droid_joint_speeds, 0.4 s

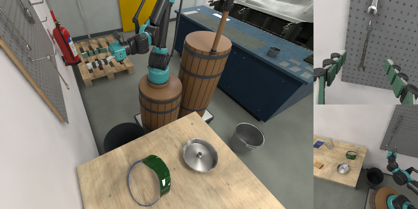R joints -42 -22 111 -86 42 -93, 689 167 297, 100 1 -5, 1 -100 0, 80. Camera 713 804 659, -33 -57 -75, -87 49 2

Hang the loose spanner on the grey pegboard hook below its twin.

done
